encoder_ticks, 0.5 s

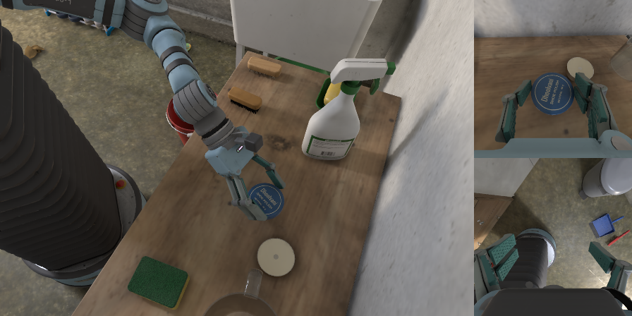R joints 34 0 81 0 -115 0, 455 -212 819, 0 0 -100, 0 -100 0, 120. L joints -2 62 86 34 -44 -132, 449 593 879, 66 37 -66, 57 -81 11, 76. Torso joints 332. Camera 673 454 1448, -50 17 -85, 34 94 -1
2434,2048,2974,2048,736,2048,120,2020,2754,3032,2431,1547,546,76,332

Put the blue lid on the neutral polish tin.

2434,2048,2974,2048,736,2048,120,2185,2596,2936,2305,1550,439,66,332
